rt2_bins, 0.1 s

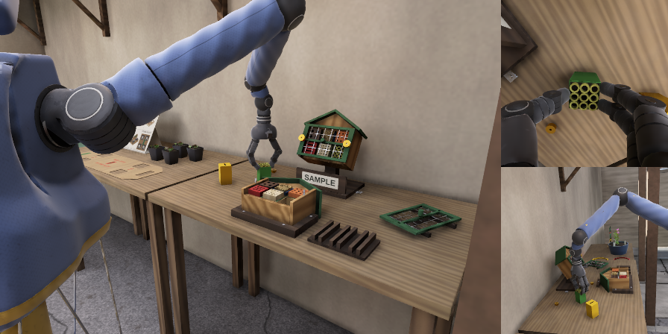R 721 -568 90, -1 0 -100, -34 94 0, 44, tips 0 -34 176, 15 32 178, -15 32 178. Base. Camera -648 -688 480, 95 12 -28, 13 -99 -1

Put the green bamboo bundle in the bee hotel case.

0 128 128 134 128 128 128 206 128 128 128 128 128 128 128 128 128 128 128 128
